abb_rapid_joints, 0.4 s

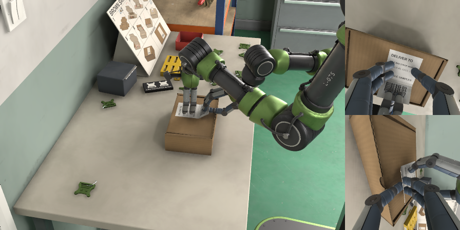R joints -36 -17 120 -7 -90 28, 444 -48 85, 81 9 -57, 57 6 82, 0, tips 0 -5 145, 12 7 147, -12 8 146. L joints -27 10 98 25 -77 135, 512 -42 88, 7 3 -100, 32 -95 0, 35, tips 0 27 146, 12 -25 147, -12 -25 147. Torso joints 678. Base. Camera 237 1024 868, 24 -77 -60, -96 -29 -1
T_ROB_R: MoveAbsJ [-35.5,-16.6,119.9,-7.4,-90.1,28.3], vmax, fine, tool0;
T_ROB_R: g_MoveTo 0.0;
T_ROB_R: Set_thumb [0.0,-5.3,145.2];
T_ROB_R: Set_index [11.5,7.4,146.8];
T_ROB_R: Set_middle [-11.5,8.1,146.2];
T_ROB_L: MoveAbsJ [-27.1,10.5,98.1,24.7,-76.9,135.4], vmax, fine, tool0;
T_ROB_L: g_MoveTo 34.8;
T_ROB_L: Set_thumb [0.0,26.7,145.5];
T_ROB_L: Set_index [11.5,-25.2,146.7];
T_ROB_L: Set_middle [-11.5,-25.2,147.0];
Set_torso [677.8];
Set_base [0.0,0.0,0.0];

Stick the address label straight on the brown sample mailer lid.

T_ROB_R: MoveAbsJ [-35.3,-16.4,119.7,-7.3,-90.0,28.2], vmax, fine, tool0;
T_ROB_R: Set_thumb [0.0,2.0,141.8];
T_ROB_R: Set_index [11.5,-1.0,143.1];
T_ROB_R: Set_middle [-11.5,1.6,143.5];
T_ROB_L: MoveAbsJ [-27.0,10.1,95.6,25.2,-74.3,134.0], vmax, fine, tool0;
T_ROB_L: g_MoveTo 35.3;
T_ROB_L: Set_thumb [0.0,27.0,145.5];
T_ROB_L: Set_index [11.5,-25.7,146.9];
T_ROB_L: Set_middle [-11.5,-25.6,147.1];
Set_base [0.0,0.2,0.0];
